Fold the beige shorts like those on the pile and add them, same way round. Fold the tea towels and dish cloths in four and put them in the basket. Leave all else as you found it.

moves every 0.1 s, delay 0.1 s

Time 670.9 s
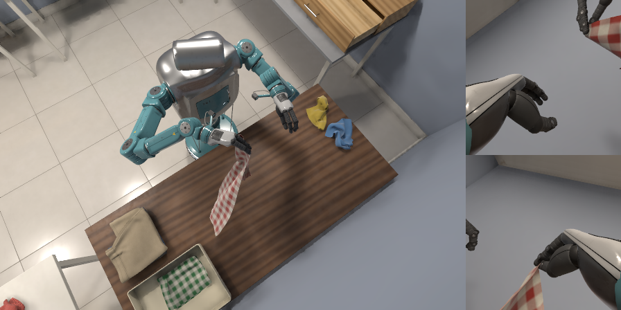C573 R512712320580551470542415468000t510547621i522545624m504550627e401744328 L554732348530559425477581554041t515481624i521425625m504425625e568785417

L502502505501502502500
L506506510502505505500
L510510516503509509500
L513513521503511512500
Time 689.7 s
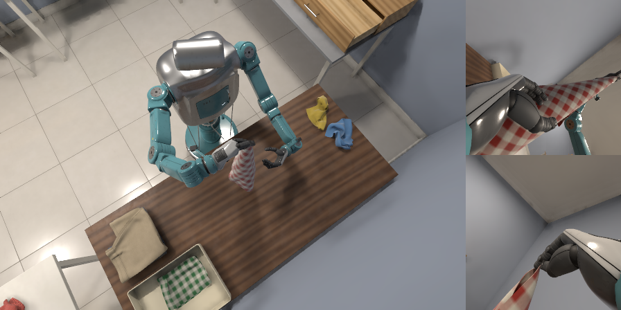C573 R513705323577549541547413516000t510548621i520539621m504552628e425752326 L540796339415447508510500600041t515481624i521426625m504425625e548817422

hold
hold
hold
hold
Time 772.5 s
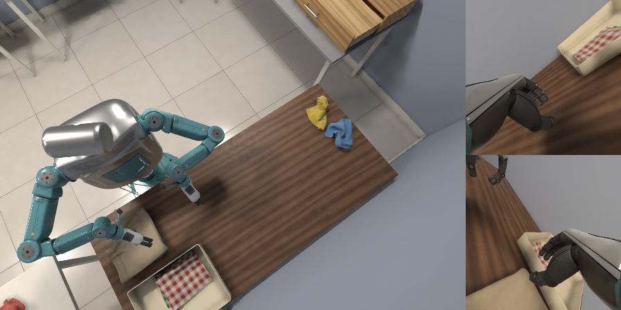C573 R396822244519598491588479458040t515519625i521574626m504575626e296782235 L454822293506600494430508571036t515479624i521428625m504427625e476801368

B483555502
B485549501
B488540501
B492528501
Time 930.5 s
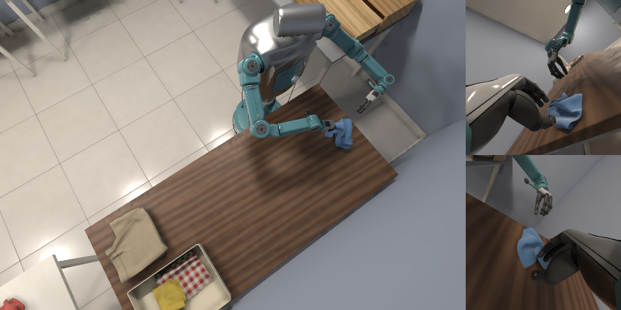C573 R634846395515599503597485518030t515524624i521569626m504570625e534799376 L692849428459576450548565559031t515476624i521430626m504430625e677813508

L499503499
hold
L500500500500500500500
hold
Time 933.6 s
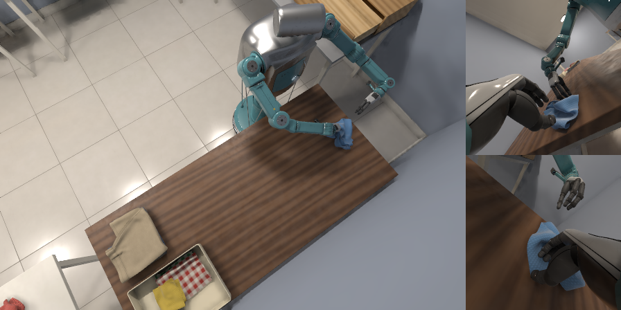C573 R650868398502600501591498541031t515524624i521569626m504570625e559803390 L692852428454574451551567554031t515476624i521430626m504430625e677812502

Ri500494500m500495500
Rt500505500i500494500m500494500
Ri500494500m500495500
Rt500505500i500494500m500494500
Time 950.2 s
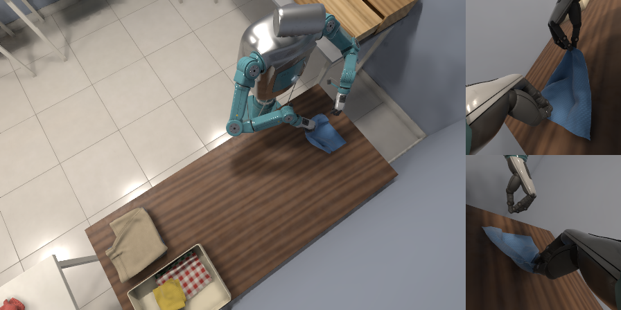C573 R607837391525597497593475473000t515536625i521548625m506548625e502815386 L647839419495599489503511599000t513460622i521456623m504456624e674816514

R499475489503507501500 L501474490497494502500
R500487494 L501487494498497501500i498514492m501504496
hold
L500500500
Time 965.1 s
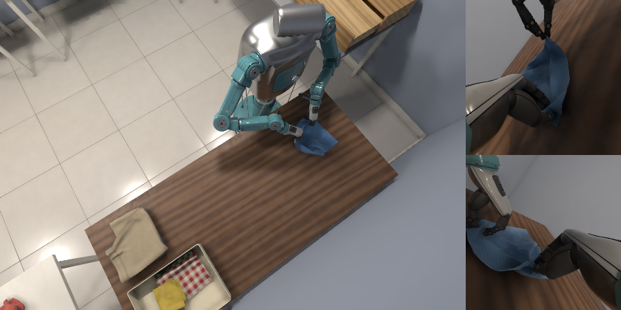C573 R594850383531595492591468472000t515536625i521548625m506548625e484812392 L619868418500600499490501599015t514469625i521438626m504439626e653833506

L501505498t502486496i500511497m500505498
Lt503476491i499517493m500509496
L501504498t503477491
Lt502487495i500509497m500504499
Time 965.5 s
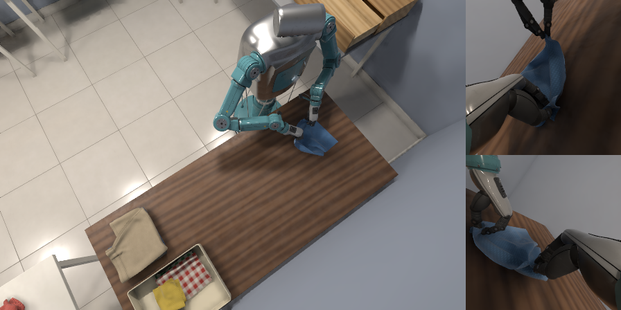C573 R594850383531595492591468472000t515536625i521548625m506548625e484812392 L619869418500600499490501599000t515461622i520446624m504445623e653833505

L501503498t502490497i500506498m500502500
L501504499t501493498i500505499
Lt500496499i500503499m500501500
Lt500498500i500502500
Lt500499500i500501500m500500501
Lt500501501i500500501
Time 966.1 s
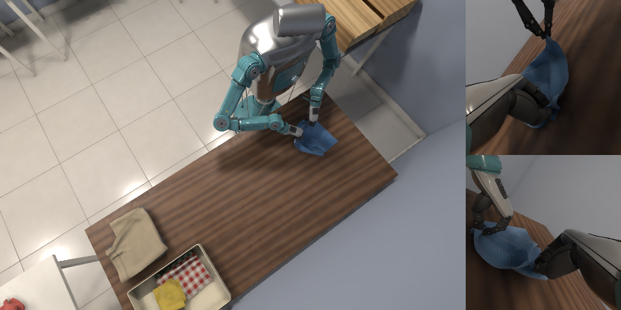C573 R594850383531595492591468472000t515536625i521548625m506548625e484812392 L619869417500600499490501599000t515462623i521447624m504446625e652833504

hold
hold
Lt501494498i500504498m500502499
Lt501487495i499508496m501505498
Lt502482493i499511495m501506497
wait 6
L501499501500499499500
L502492501499499499500
R500500500501501501500 L503484500498499500500
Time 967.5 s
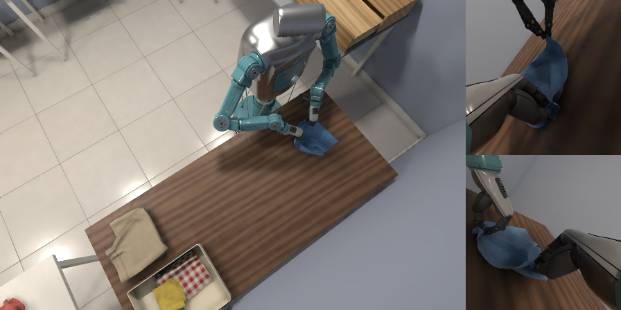C573 R594850383531595492591468472000t515536625i521548625m506548625e484812392 L619868417501600499489501599000t516461623i521447625m505447624e652833504

R500499500501502501500 L504478500497498500500i499512495
R501498499501502501500 L505476499496498500500
R501497499502503501500 L507477498496499501500
R500494499502504501500 L509477497497499502500
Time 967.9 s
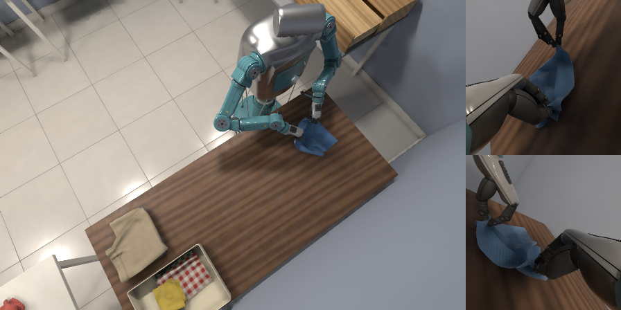C573 R594849383530595492590469470000t515536625i521548625m506548625e485813392 L621860417501600495487505599000t516461623i521447625m505447624e654832504

R500491499502504501500 L509478496497499502500
R500488498502504501500 L511478495496499501500
R500486497501504501500 L512480494496499501500
R500487498501503500500 L511484494497499501500
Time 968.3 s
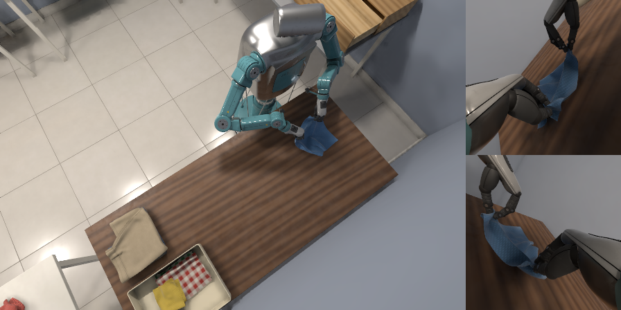C573 R594845382528596493589472463000t515536625i521548625m506548625e486813391 L625850415498599489485511598000t516461623i521447625m505447624e657830504

R500491499501502500500 L508488495498499501500
R500495499 L504494498
hold
hold
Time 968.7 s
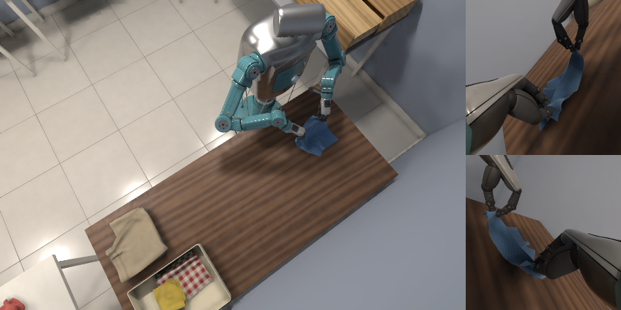C573 R594842382527596494588472461000t515536625i521548625m506548625e487812390 L628845413497599486484513598000t516461623i521447625m505447624e659829503

hold
hold
hold
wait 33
R501494499501501500500 L503492498
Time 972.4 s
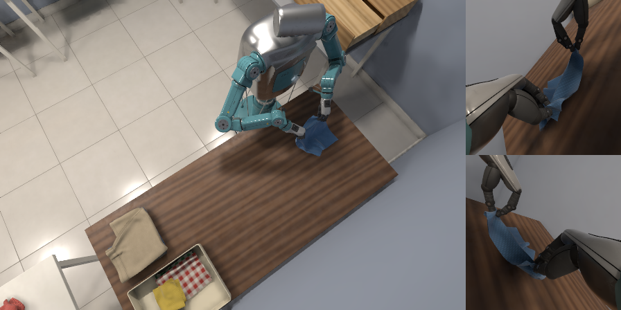C573 R594842382527596494588472461000t515536625i521548625m506548625e487812390 L628845413497599486484513598000t516461623i521447625m505447624e659829503

R503487498502502501500 L506484495499499501500
R504480497502504501500 L508476492498498502500
R504476497502505501500 L509472491498498502500e508491484
R504474497502505501500 L509469492498498501500e509489483
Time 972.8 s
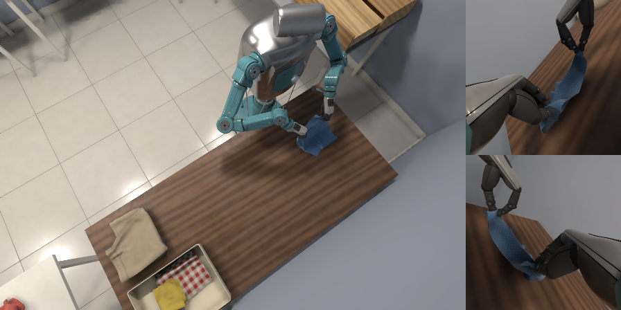C573 R596836381526596495586474457000t515536625i521548625m506548625e490812388 L631838411496599484482515597000t516461623i521447625m505447624e660827500

R504472497503505501500 L509468493498497501500
R504471497503505501500 L508468494498497502500
R504471497503505501500 L508469494498498502500
R504470498503504500500 L507469495498498502500
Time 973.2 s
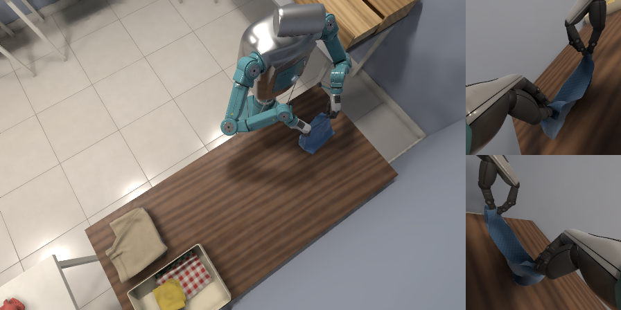C573 R597824380525597497583477450000t515536625i521548625m506548625e496810384 L634825408494598481478517596000t516461623i521447625m505447624e663823493

R503469498502504499500 L507468496498497502500
R502468498502505499500 L506468497498497502500
R502468497502505499500 L505468497498497502500
R503467498503505499500 L505469497498497502500
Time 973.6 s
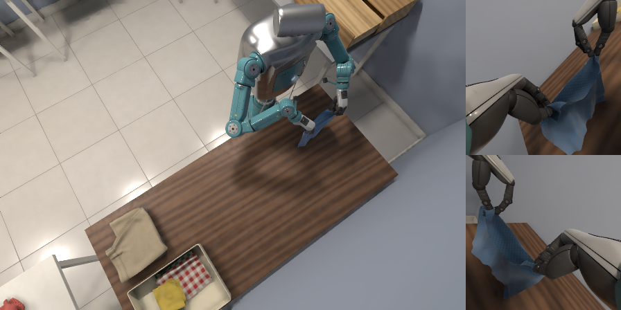C573 R598810379526597499580478444000t515536625i521548625m506548625e503806379 L637811406492597478474519595000t516461623i521446625m505447624e665818485

R502467498503505499500 L505469498498497502500
R501472499502504500500 L504475499499498502500
R501479499501503500500 L503482500499498501500
R501489500 L501490500
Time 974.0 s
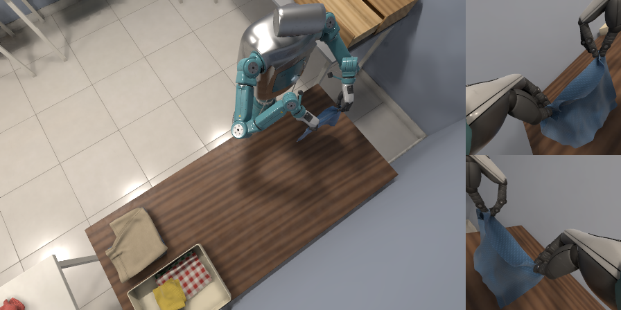C573 R599798379526596500576479438000t515536625i521548625m506548625e511801375 L639800405490596476470520593000t516461623i521446625m505447624e667813478

hold
hold
hold
hold
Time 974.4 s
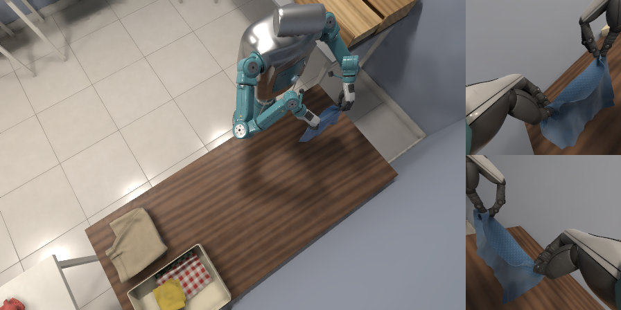C573 R599796379526596500575479437000t515536625i521548625m506548625e513799374 L639798405490596475469521593000t516461623i521446625m505447624e667812477

hold
hold
hold
hold
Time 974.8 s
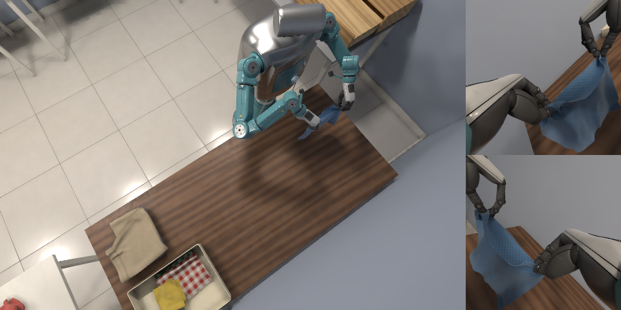C573 R599796379526596500575479438000t515536625i521548625m506548625e513799374 L639798405490596475469521593000t516461623i521446625m505447624e667812477

hold
hold
hold
hold
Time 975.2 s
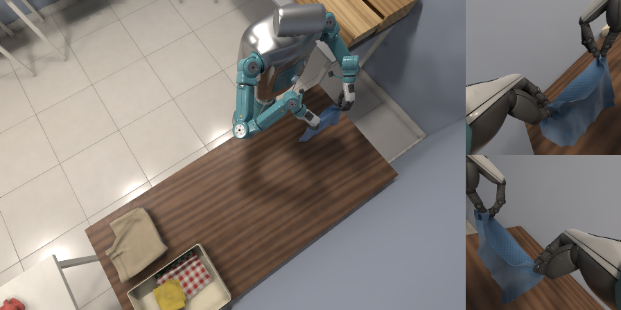C573 R599796379526596500575479438000t515536625i521548625m506548625e513799374 L639798405490596475469521593000t516461623i521446625m505447624e667812477

hold
hold
hold
hold
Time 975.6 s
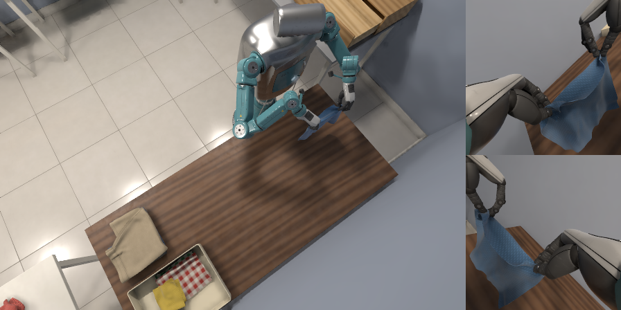C573 R599796379526596500575479438000t515536625i521548625m506548625e513799374 L639798405490596475469521593000t516461623i521446625m505447624e667812477

hold
hold
hold
hold
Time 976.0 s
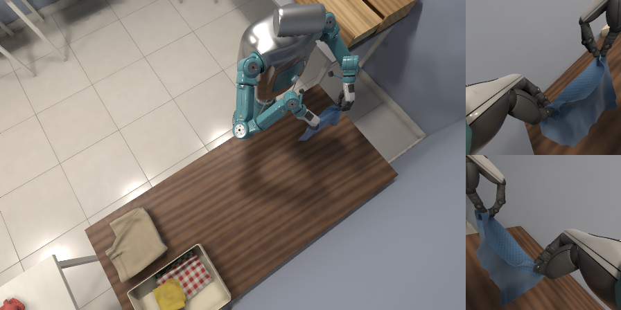C573 R599796379526596500575479438000t515536625i521548625m506548625e513799374 L639798405490596475469521593000t516461623i521446625m505447624e667812477

hold
hold
hold
hold
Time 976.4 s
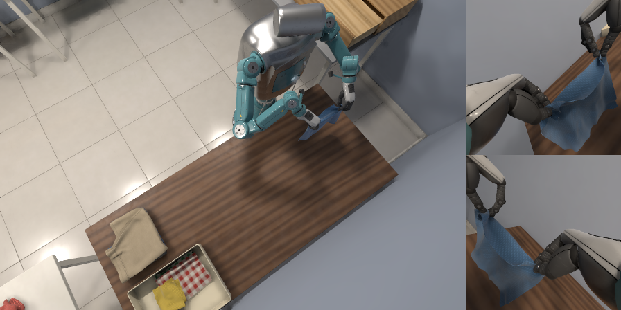C573 R599796379526596500575479438000t515536625i521548625m506548625e513799374 L639798405490596475469521593000t516461623i521446625m505447624e667812477

hold
hold
hold
hold
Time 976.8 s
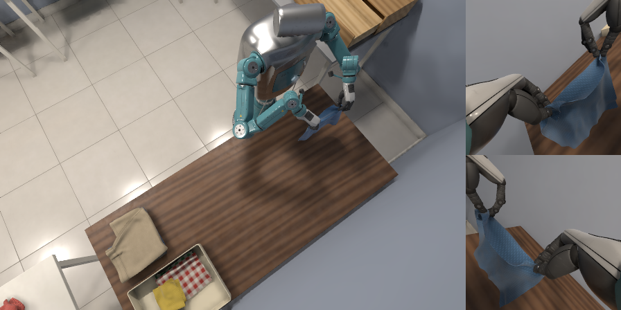C573 R599796379526596500575479438000t515536625i521548625m506548625e513799374 L639798405490596475469521593000t516461623i521446625m505447624e667812477

hold
hold
hold
hold
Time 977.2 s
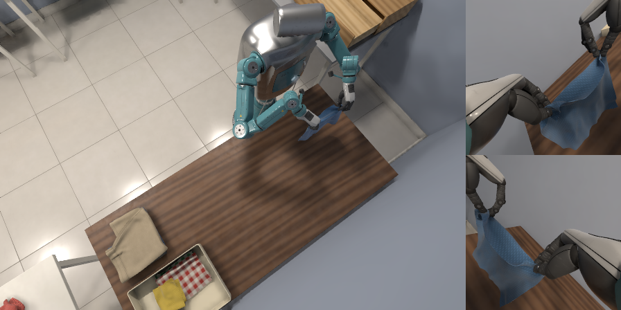C573 R599796379526596500575479438000t515536625i521548625m506548625e513799374 L639798405490596475469521593000t516461623i521446625m505447624e667812477

hold
hold
hold
hold
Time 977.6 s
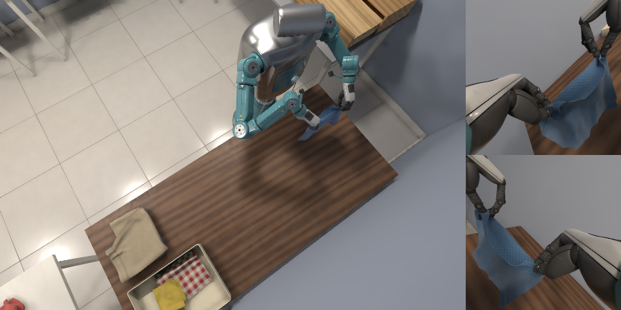C573 R599796379526596500575479438000t515536625i521548625m506548625e513799374 L639798405490596475469521593000t516461623i521446625m505447624e667812477

hold
hold
R496501506501501500500 L496504506501500500500e506497505
R491503512 L491510512501499500500e511495510
R488506515501502501500e493501501 L489515516502498499500e514494514
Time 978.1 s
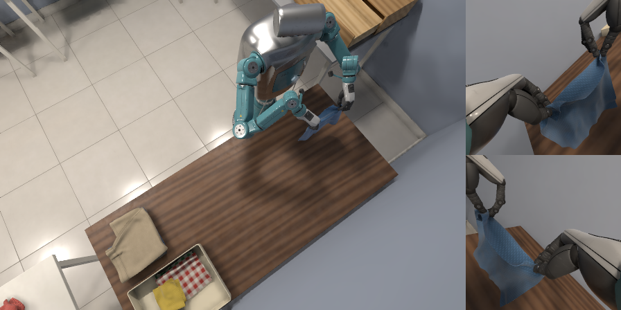C573 R599796379526596500575480437000t515536625i521548625m506548625e513799374 L638799406490597476469520593000t516461623i521446625m505447624e668811477

R489510515502503502500e494502501 L489520515503498499500e509498513
R493514510 L493524510503498499500
R498517504501501501500 L497527504
R500521499 L500528499
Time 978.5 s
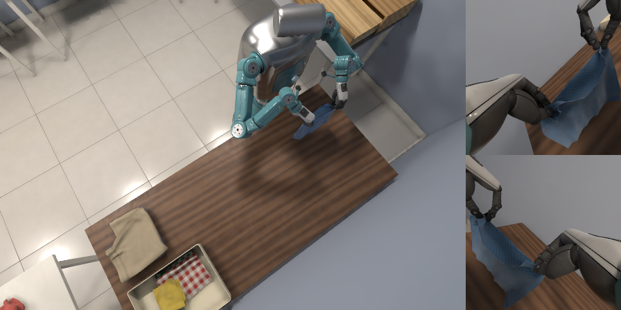C573 R594800385525597502573482435000t515536625i521548625m506548625e510801375 L634807412493597478467518593000t516461623i521446625m505447624e671811483

R502525497 L502529497
R504525493 L504527494
R507522489 L507524490
R511520484 L510520485
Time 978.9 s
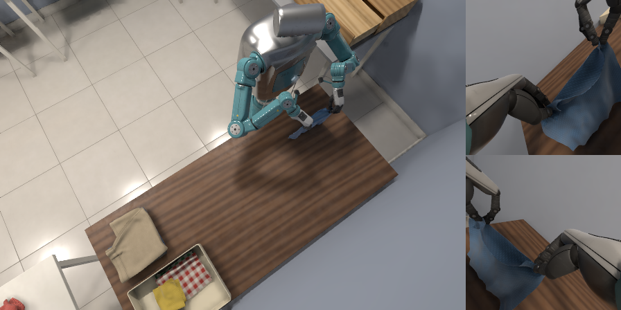C573 R595810384525597502573483434000t515536625i521548625m506548625e506806378 L635818411493598479466517593000t516461623i521447625m505447624e670816490

R514519479 L512518482e495507503
R515518478 L513518481
R515517478 L513517481
R514516478 L513515481
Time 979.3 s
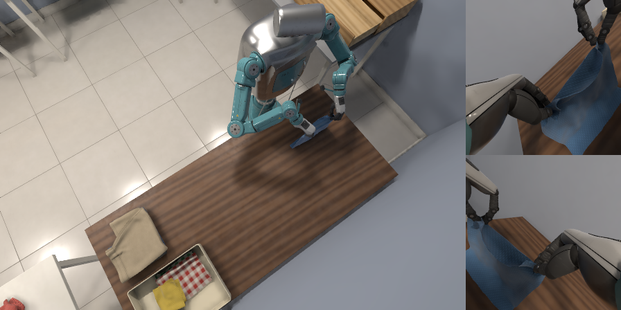C573 R601818376524597502573483434000t515536625i521548625m506548625e506808380 L639827404493598479467517593000t516461623i521447625m505447624e668819492

R514515478499500499500 L513514481499500500500
R514514479 L514513480498500500500
R515513479499500498500 L514513480498500499500
R515513478498500498500 L514512480498500499500
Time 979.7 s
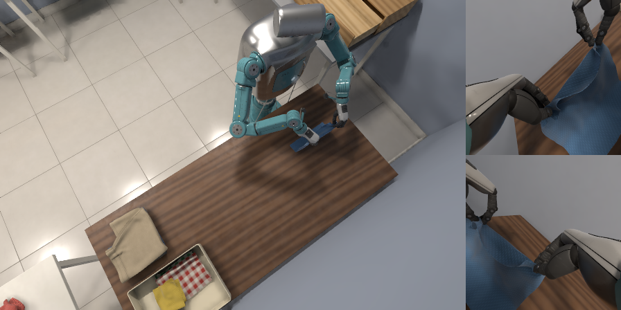C573 R607825367525597502573482434000t515536625i521548625m506548625e509810381 L645833395493597478467518593000t516461623i521447625m505447624e667819491

R514513478 L513512480498500499500
R514513478499501499500 L514513480
R514513478499501498500 L514513479498500499500
R514513478498500498500 L514513479497500499500
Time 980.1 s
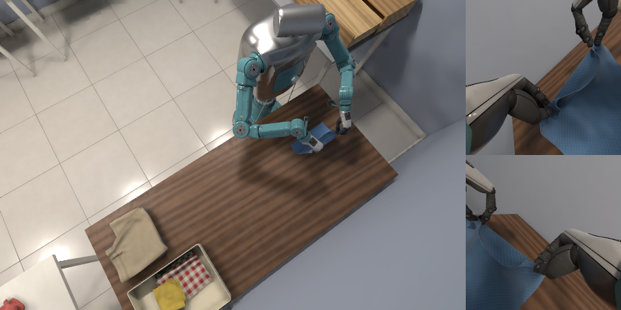C573 R613830357527596500573480435000t515536625i521548625m506548625e513811381 L651838387494597477467520592000t516461623i521446625m505447624e666819488

R514513479498500498500 L514513480
R512510483 L512511483498499500500
R508507488499500499500 L509507487498499500500
R504504494499500499500 L504503493
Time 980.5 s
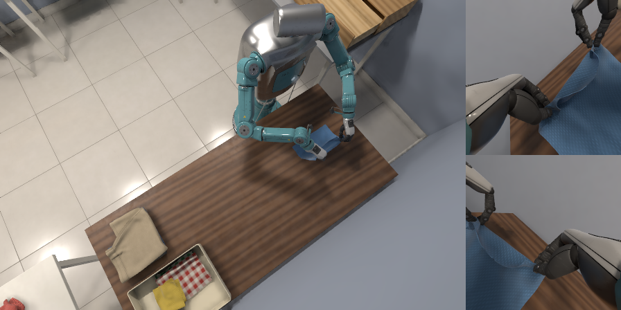C573 R619836349529596498572477435000t516536625i521548625m506548625e518812381 L657844378494596474467523592000t516461623i521446625m505447624e664819484

R501502498 L501501498
hold
hold
hold
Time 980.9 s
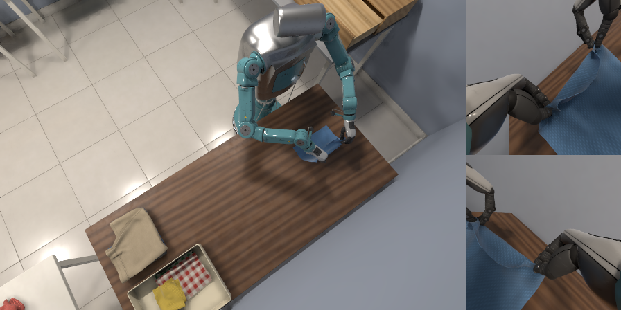C573 R620837347530596497572476435000t515536625i521548625m506548625e519812381 L658844376495596473466524591000t516461623i521446625m505447624e664819483

hold
R498502505499500501500 L498503503501501499500
R496505510499499503500 L497506506503502498500
R493509515499498505500e495499500 L495509508504503497500
R492510517499497506500 L493511510504503497500
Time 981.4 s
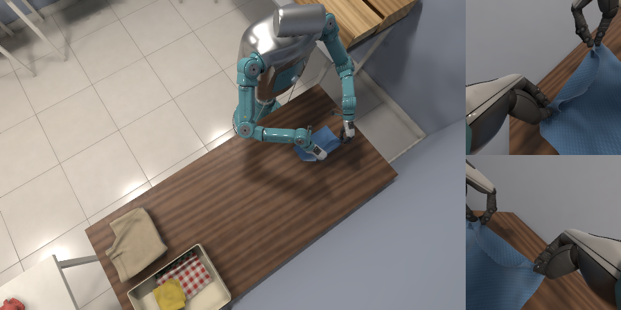C573 R619838349528596497573477436000t516536625i521548625m506548625e518813382 L657846378496597475468523592000t516461623i521446625m505447624e664819483

R490512518499497507500 L493511511505503498500
R490512518500498506500 L493510511505502499500
R490512517501499505500 L493509510505501500500
R489513517503499504500 L492508510505501501500
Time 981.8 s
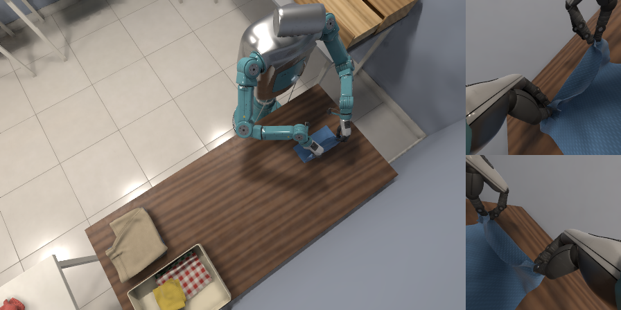C573 R615843357519598496577483439000t515536625i521548625m506548625e515813382 L655850382498598481472517595000t516461623i521447625m505447624e664819485

R489513516503500504500 L493507510505500501500
R489513516503500504500 L493508510505500501500e502500503
R490514516503500504500 L494509509505500501500
R490516515504500504500 L494508509505500501500
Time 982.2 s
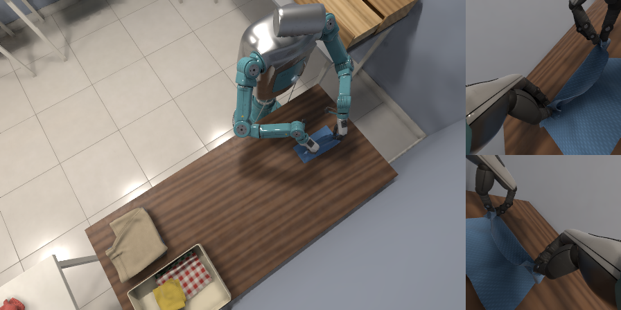C573 R610848364514599500578489439000t516536625i521548625m506548625e512815384 L651854387496599488473510596000t516461623i521447625m505447624e664820486

R491516514504500504500 L494509508505500502500
R492516513503500505500 L494509507505500502500
R493514511502500504500 L496508505504500501500
R495510507502500502500 L498505503503500501500
